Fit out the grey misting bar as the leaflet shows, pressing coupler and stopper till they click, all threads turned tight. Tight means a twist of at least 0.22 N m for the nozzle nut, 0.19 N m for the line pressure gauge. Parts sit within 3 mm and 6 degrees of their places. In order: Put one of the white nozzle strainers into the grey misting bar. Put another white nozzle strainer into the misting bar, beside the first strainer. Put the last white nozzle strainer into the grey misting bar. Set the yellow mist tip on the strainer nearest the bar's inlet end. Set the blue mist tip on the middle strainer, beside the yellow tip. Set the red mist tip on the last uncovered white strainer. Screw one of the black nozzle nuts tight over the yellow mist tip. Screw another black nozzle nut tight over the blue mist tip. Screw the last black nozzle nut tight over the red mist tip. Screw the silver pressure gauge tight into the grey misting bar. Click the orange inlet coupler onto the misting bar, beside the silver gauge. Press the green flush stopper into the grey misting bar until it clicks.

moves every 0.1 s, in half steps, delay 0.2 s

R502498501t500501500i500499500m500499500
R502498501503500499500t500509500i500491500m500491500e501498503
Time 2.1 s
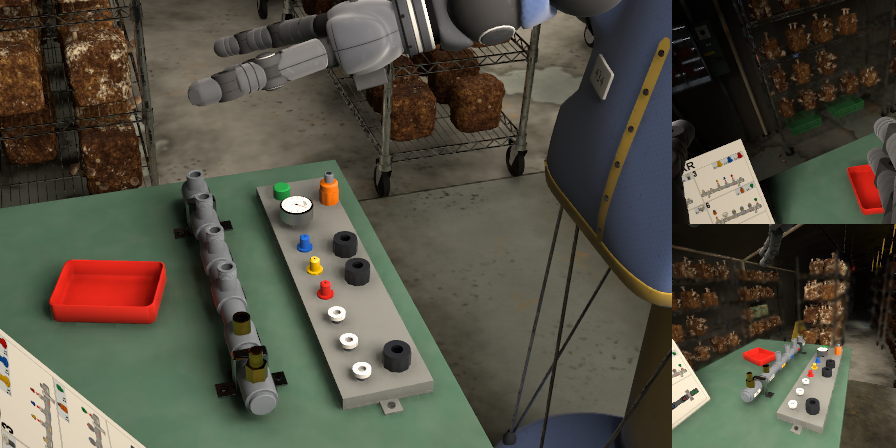C536 R474614470404527496504529596152t500408677i515590678m485590678e552523556

R503496499506498496500t500512500i500488500m500488500e511492506
R507500498507498494500t500511499i500489499m500489499e518490504
R513508500507498494500t500508499i500490499m500490499e521492501
R519522501510496491500t500506500i500489500m500489500e510496502
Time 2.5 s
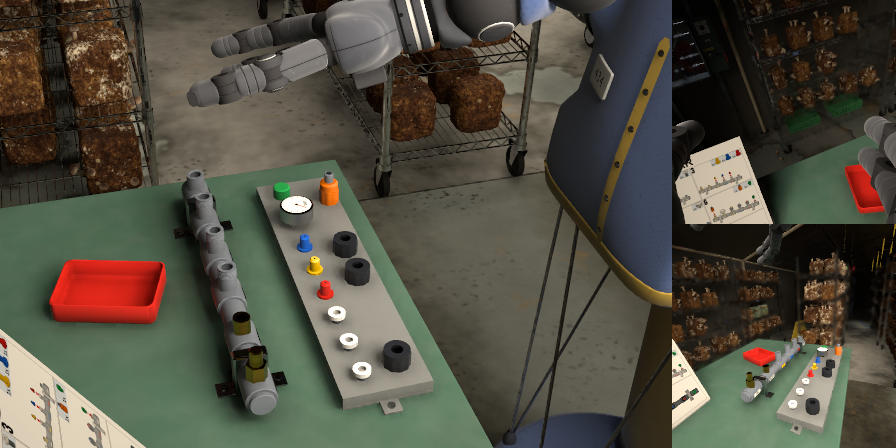C536 R474614470404529496504526596138t500419677i515579679m485579679e553522556

R526534499515494484500t500506500i500488500m500488500e493500506
R532544499519492479500t500506500i500488500m500488500
R533550502522492476500t500507500i500488500m500488500
R533552502524490475500t500508500i500488500m500488500
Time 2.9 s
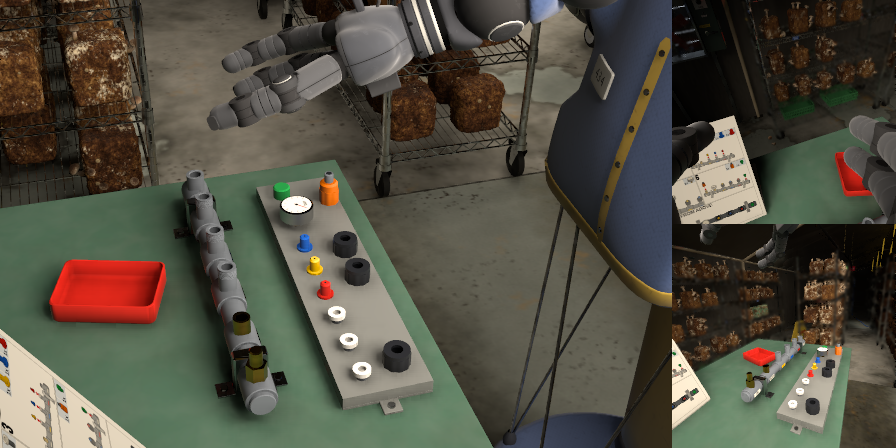C536 R478620470407538496503518598116t500427677i515565678m485565678e556521557

R534552500524488475500t500509500i500488500m500488500
R536554501524486475500t500509500i500488500m500488500
R534554500523484472500t500509500i500488500m500488500
R532554499521484472500t500510500i500488500m500488500e460512515
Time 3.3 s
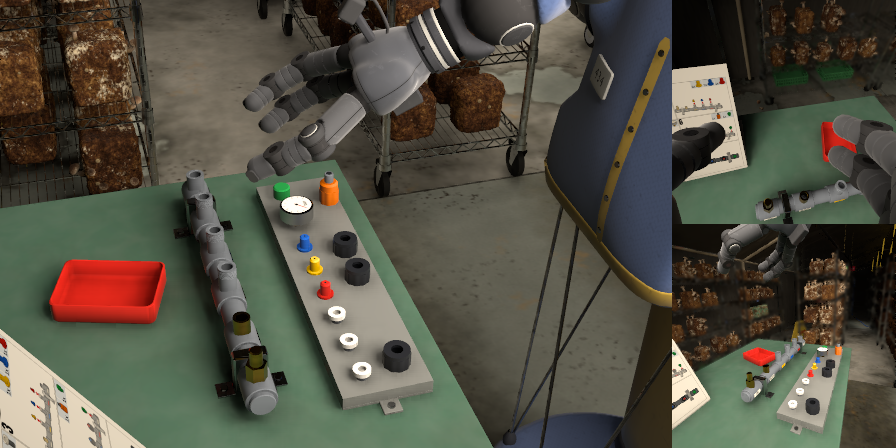C536 R485632470416554497497500600091t500437677i515551678m485551678e550522559

R530554500521484474500t500510500i500488500m500488500
R532554499521482474500t500511500i500488500m500488500
R530556499519482473500t500512500i500488500m500488500
R528556500518482475500t500512500i500489500m500489500
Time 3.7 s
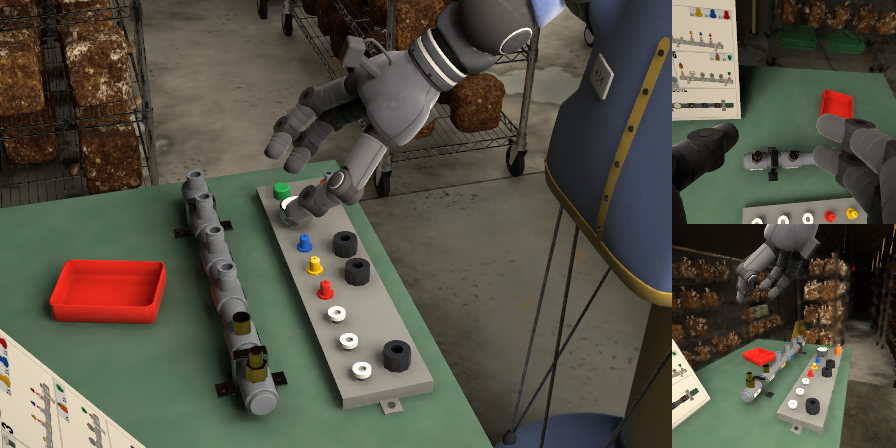C536 R492645470428569497483486598065t500449677i515536678m485536678e543525561

R528556500516480474500t500512500i500495500m500495500
R528558500517478472500t500512500i500496500m500496500
R525558501516478474500t500512500
R523558500514478473500t500505499i500494499m500494499e435544508
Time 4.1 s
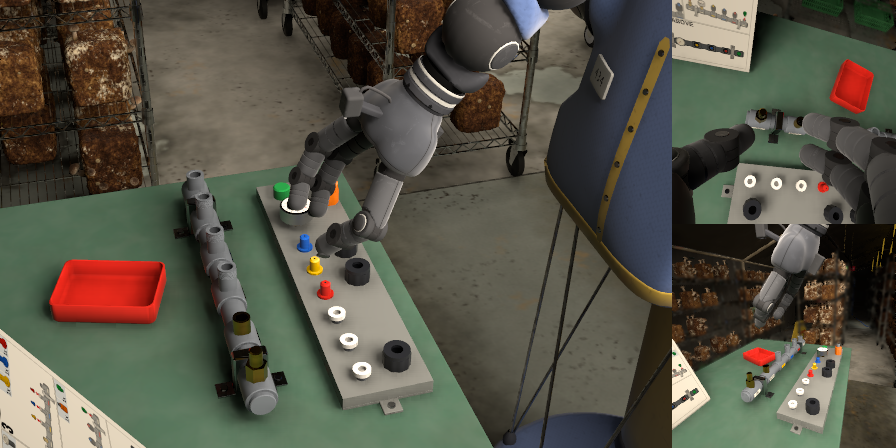C536 R498658470443582498466478592039t500464677i515525678m485525678e533530562

R522558500512478473500t500516494i500486495m500486495e430548510
R520560499510478474500t500506498i500497499m500497499e434548510
R520562499510476474500t500500502i500505502m500505502
R520562499510474474500i500508503m500508503
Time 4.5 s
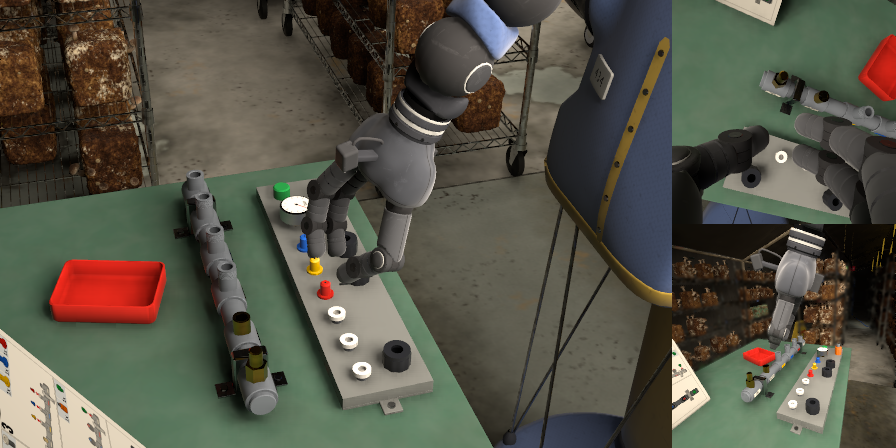C536 R503671470460592499447478582014t500479674i515516675m485516675e521538564

R517562500510474474500
R513562499508476473500t500499500
R511562500506476472500
R508560501503476475500
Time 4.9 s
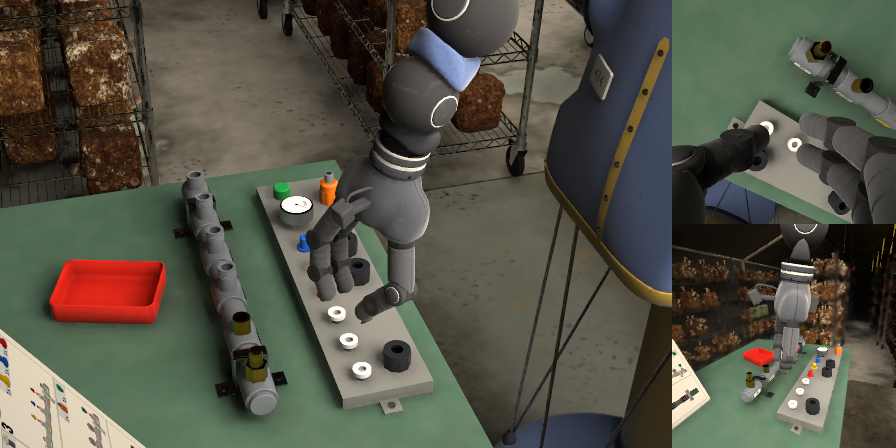C536 R507685470478598500429484569025t500475677i515523678m485523678e510547565

R504554500501480479500
R504544500502486484500
R504530500502490490500
R503516497500494496500
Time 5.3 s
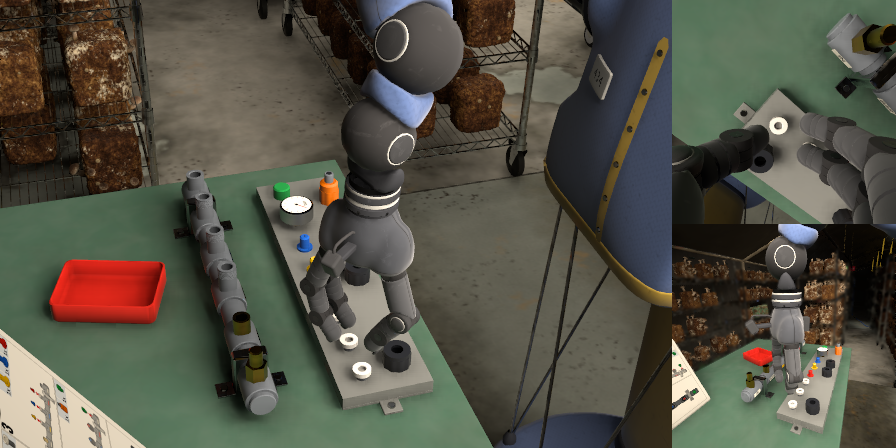C536 R508698470495600501418496557025t500475676i515523678m485523678e499558566

hold
R503500499
hold
hold
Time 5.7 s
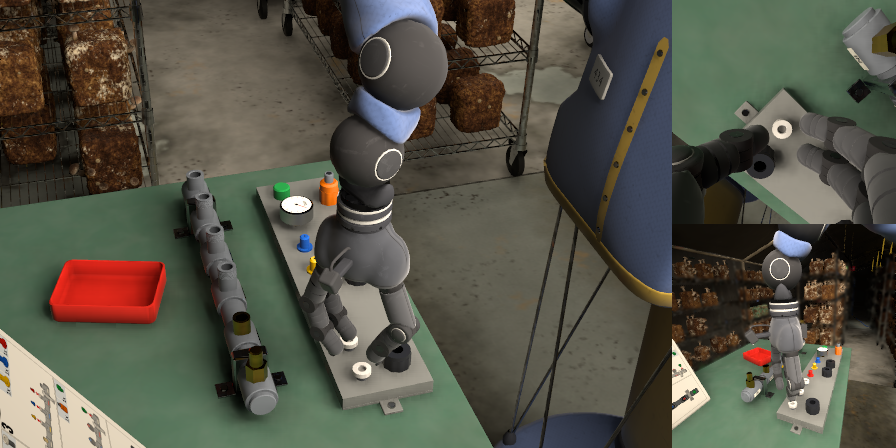C536 R509701470499600501416498554025t500475676i515523678m485523678e496562565

hold
hold
R503496499
Re503498497
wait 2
R503498499
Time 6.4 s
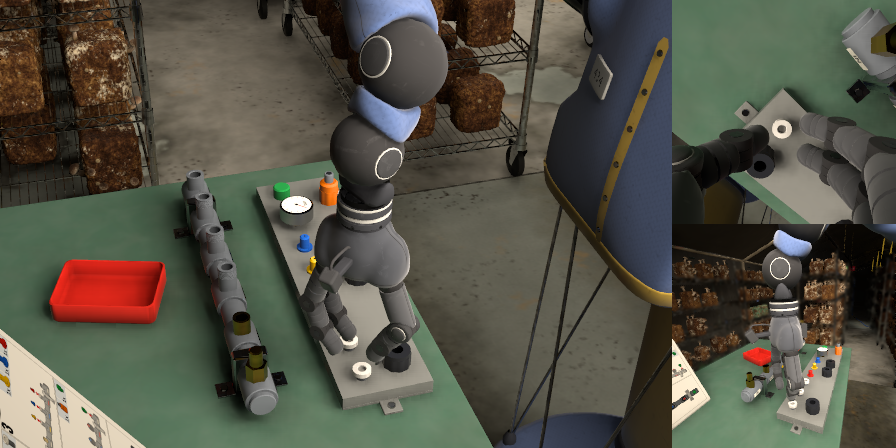C536 R509701470499600501416498554025t500475676i515523678m485523678e497562565

R503502499
R504512500
R504524500
R504532500501500498500
R504534500
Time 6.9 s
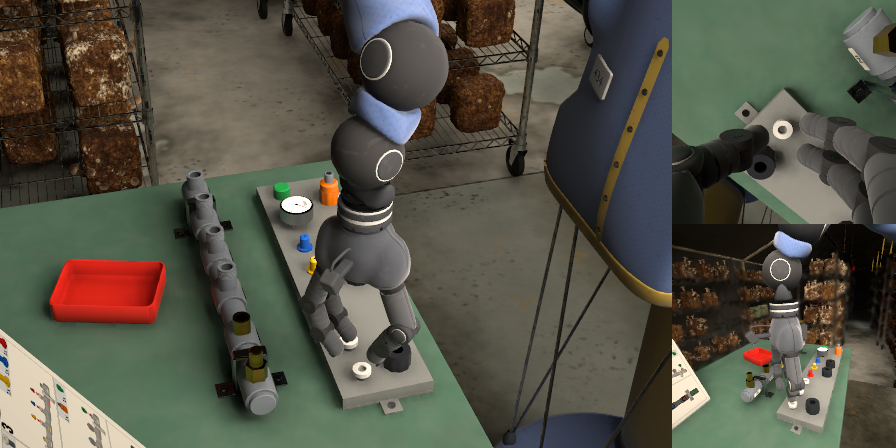C536 R509702470499600501416498554025t500475676i515523678m485523678e497562565

R503530499
R503524499
R503516499
R502510501
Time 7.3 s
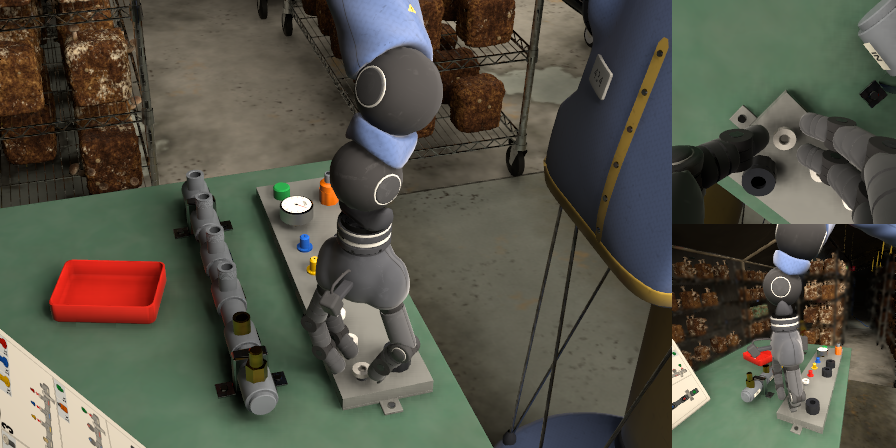C536 R509709470500600501416499554025t500475676i515523678m485523678e494567563

hold
hold
R503498499
R503500499
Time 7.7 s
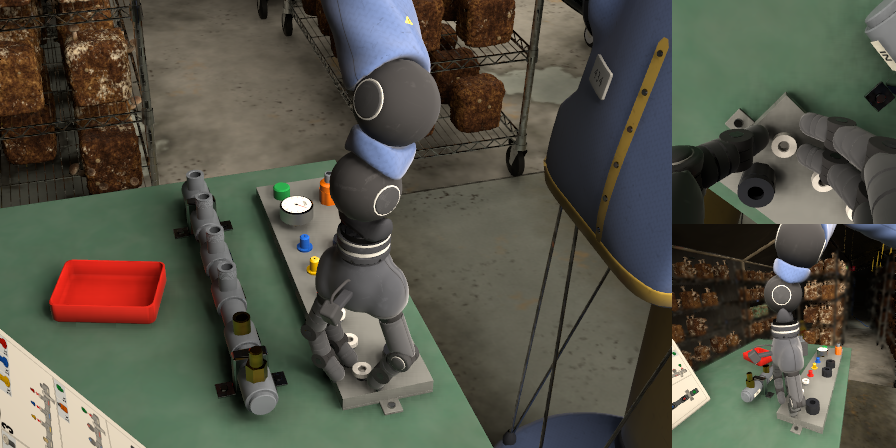C536 R509712470500600501416499554025t500475676i515523678m485523678e493569562

hold
R503500499
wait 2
Rt500504500i500495500m500495500
R502500501
Rt500504500i500495500m500494500
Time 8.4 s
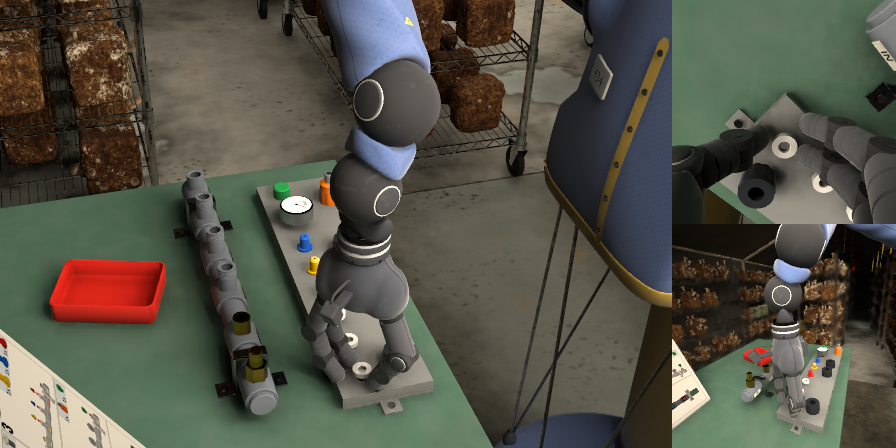C536 R509712470500600501416499554025t500476676i515523678m485523678e493569562

Rt500501500i500499500m500499500
Rt500503499i500497499m500497499
Rt500506498i500496498m500496498
R502496501t500505498
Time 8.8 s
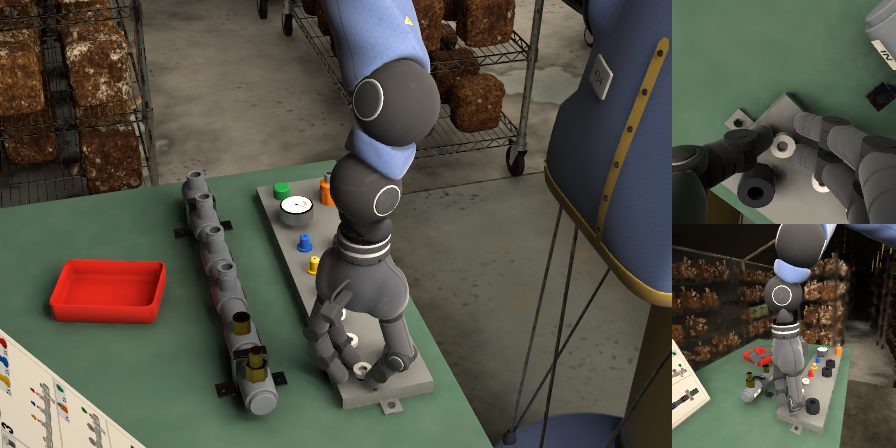C536 R509712470500600501416499554017t500479676i515518678m485518678e493569562

R503488499i500497499m500495498
R503480499
R503472499
R497458503
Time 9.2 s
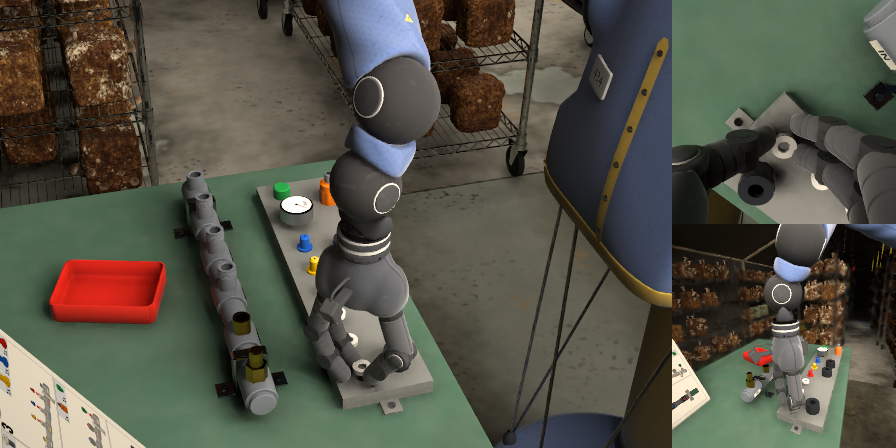C536 R509711470500600501416499554013t500481675i515514676m485518678e494569562

R490442509e515464523
R475432521
R459432534502500501500
R444440547
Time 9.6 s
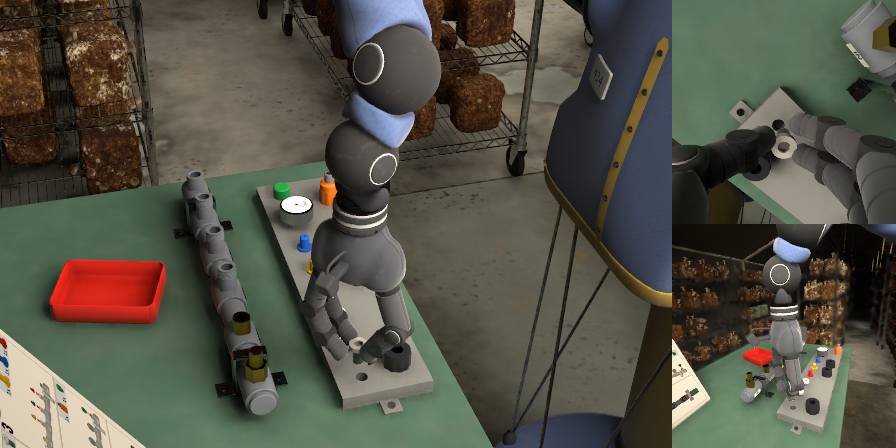C536 R506700472499600501416499554012t500481675i515513676m485518678e497561568

R435452553
R429462557
R427470558
R427478558
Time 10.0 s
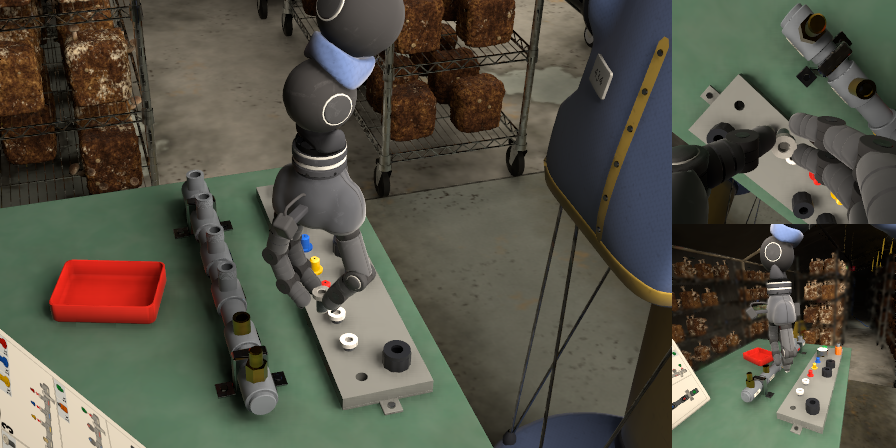C536 R495690482500600501416499554012t500481675i515513676m485518678e497556579

R427484558501500503500
R426490560e496496550
R427496558e494500545
R439502548e491506535
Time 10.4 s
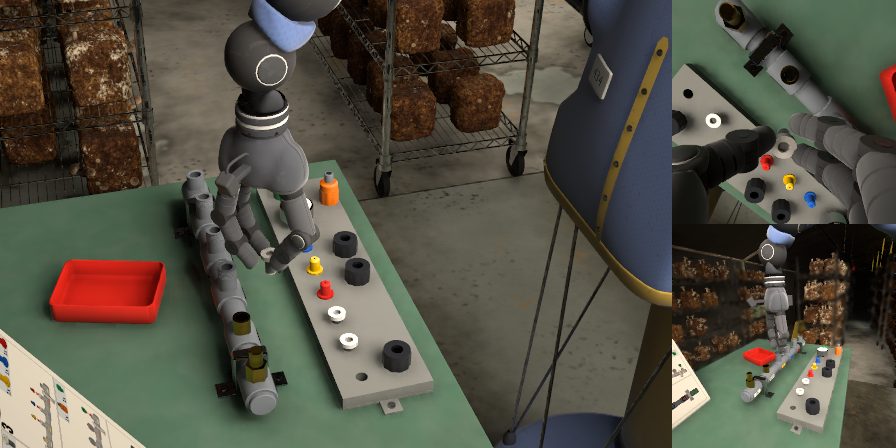C536 R479686495499600501416499554012t500481675i515513676m485518678e495554592

R457510535e488510521
R478512519
R493506506
hold
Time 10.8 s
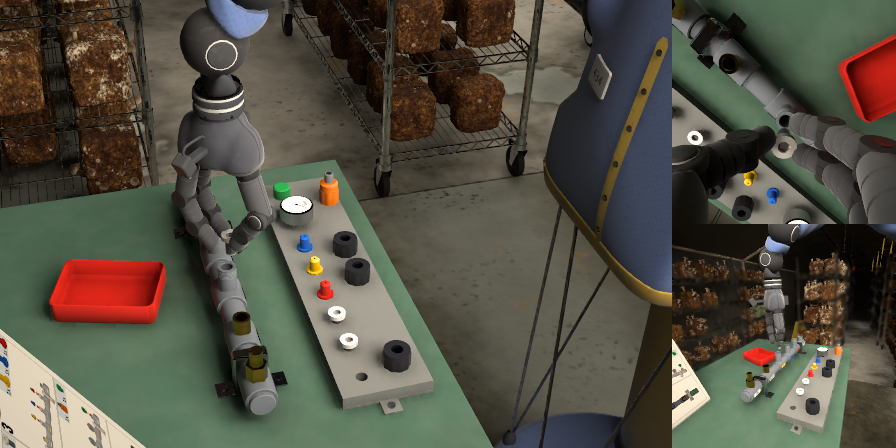C536 R467688505499600502416499554012t500481675i515513676m485518678e494554601

hold
hold
R500498494
R500500489
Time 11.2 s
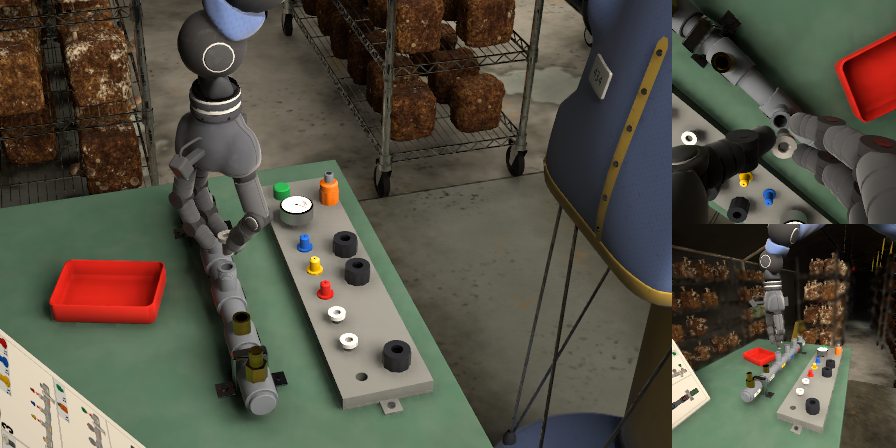C536 R466688505499600502416498554012t500481675i515513676m485518678e493554601

R500504487
R502506490
R503508493
R504508495
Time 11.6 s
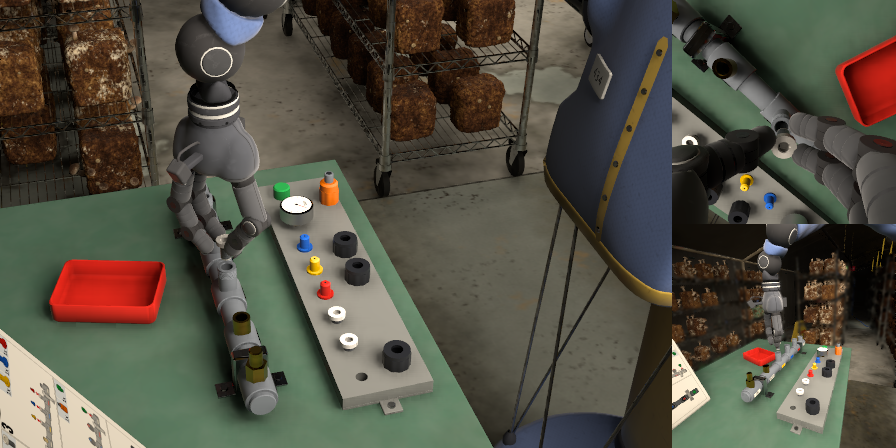C536 R466689503499600502416498554012t500481675i515513676m485518678e493555599

R503508497
R503510499
R503514499
R503516499
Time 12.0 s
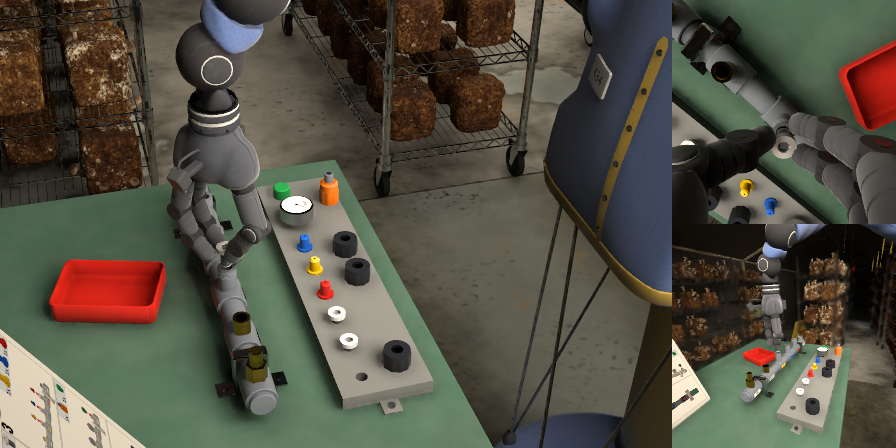C536 R466692503499600502416498554012t500481675i515513676m485518678e492557598

R503516499
R503516499
R503514499
R503512499
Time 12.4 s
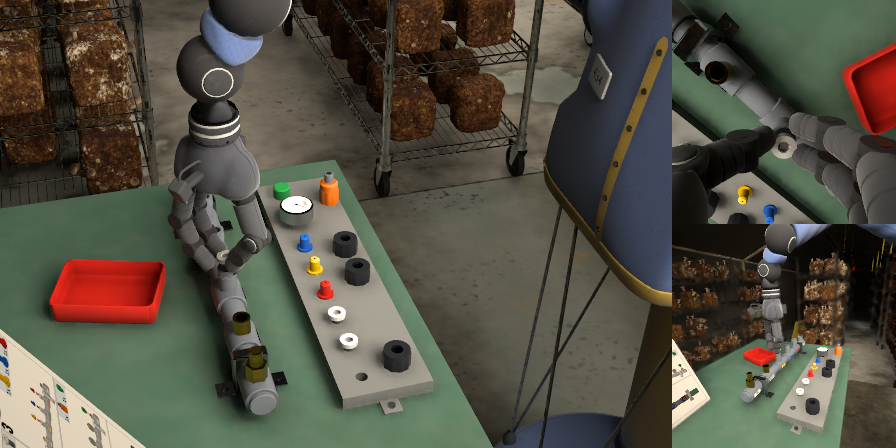C536 R466695503499600502416498554012t500481675i515513676m485518678e491558598

hold
R503500499
hold
hold
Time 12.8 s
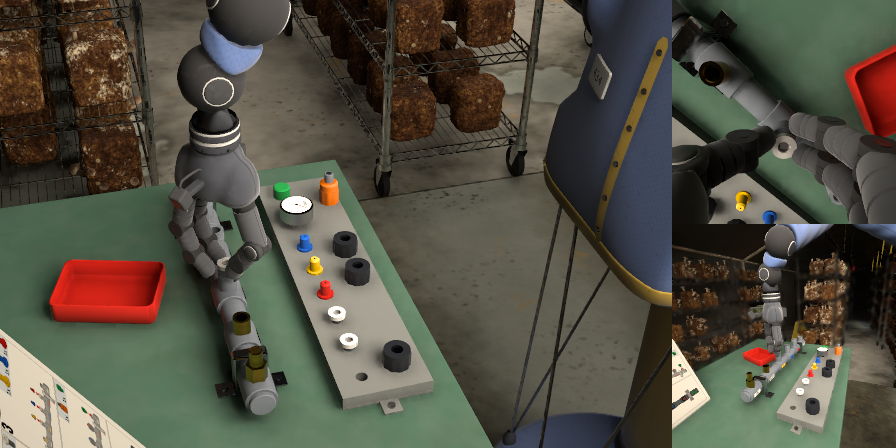C536 R466698503499600502416498554012t500481675i515513676m485518678e490560597

Rt500501500m500497499
R503496499t500499500m500499500
R503494499t500498500i500502500m500502500
R503492499t500497500i500503500m500503500
R503488499t500497500i500504500m500504500
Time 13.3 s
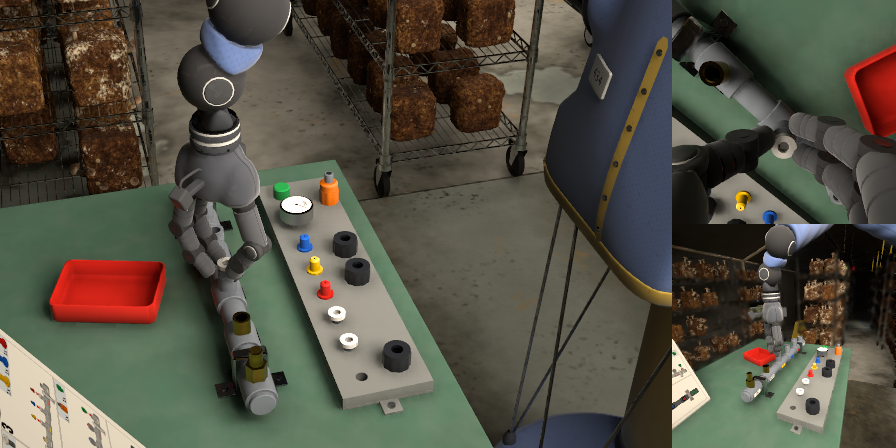C536 R466697503499600502416498554013t500480676i515513676m485518678e490560597

R503484499t500498500i500505500
R503478499i500506501
R508472496t500499500m500501500
R529472485502502501500t500498501i500504501m500501500
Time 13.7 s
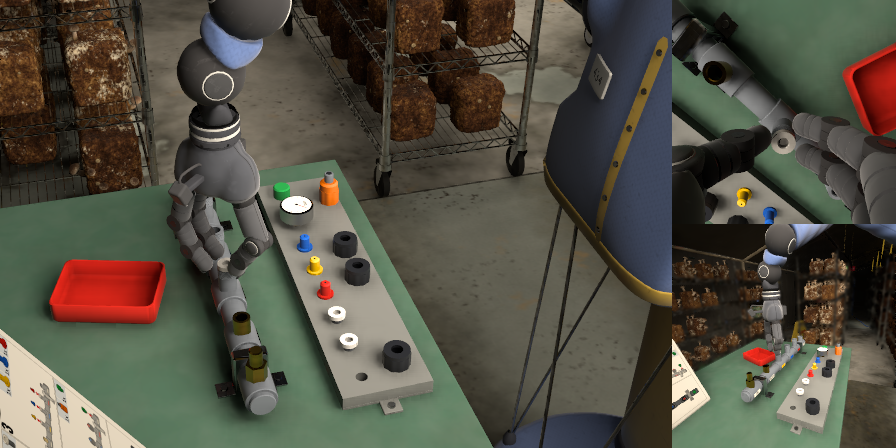C536 R466695503499600502416498554021t500477676i515518676m485522678e491558598

R557476472
R582490458500502500500i500502501e512492468
R595506452500504500500e507500460
R601518453501504498500e501510453
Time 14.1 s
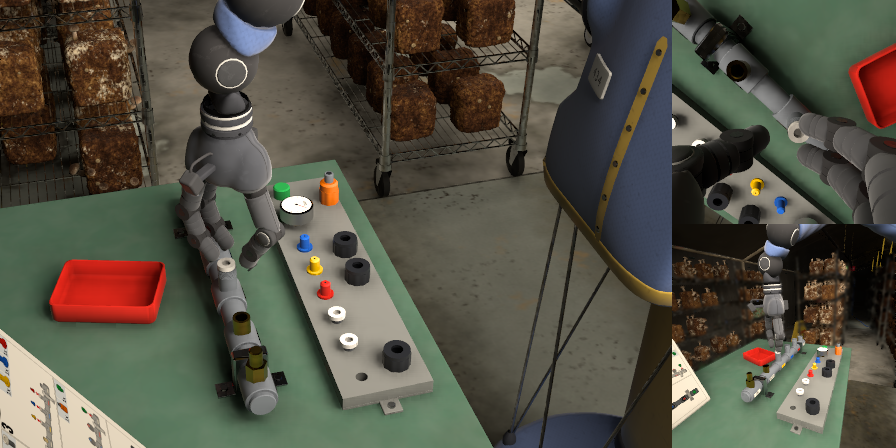C536 R472690500499600502416498554025t500475676i515523677m485523678e493556596

R601528453499504497500e496520447
R594540454498504499500
R586546458498504499500
R563548468
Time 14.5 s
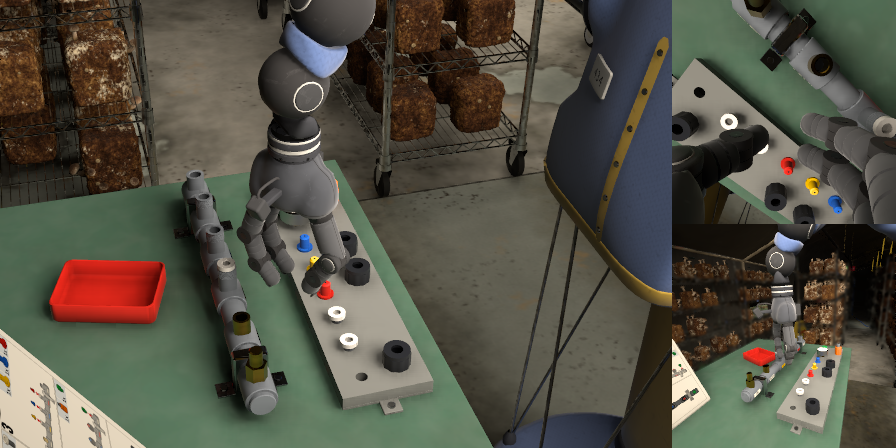C536 R494695489499600502418498557026t500475677i515524678m485523678e494557583

R536542484500502500500
R515524493
R505508498
hold
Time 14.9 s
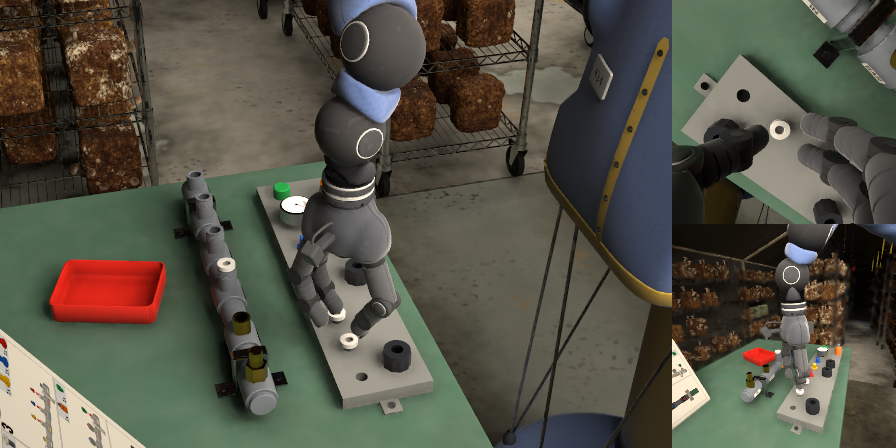C536 R505704484499600502419498559026t500475677i515524678m485523678e493562576

hold
R501510498
R501522498499500497500
R501528498
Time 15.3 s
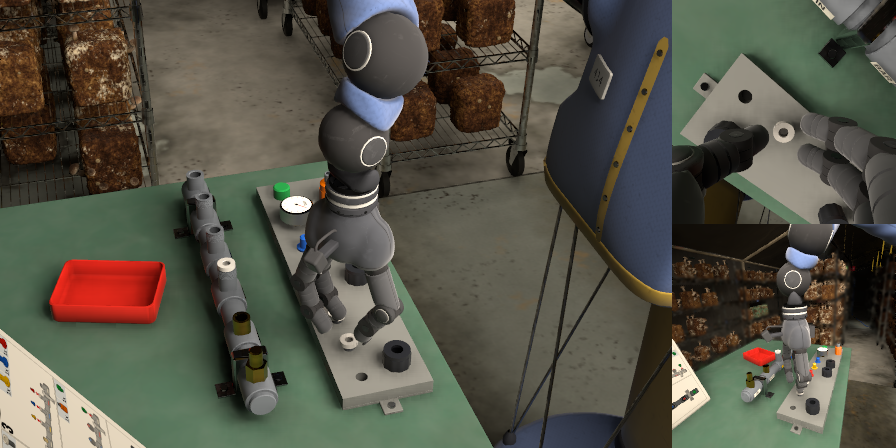C536 R505705483499600502419498559026t500475677i515524678m485523678e492564575

R500526500
R503520499
R504512500
hold
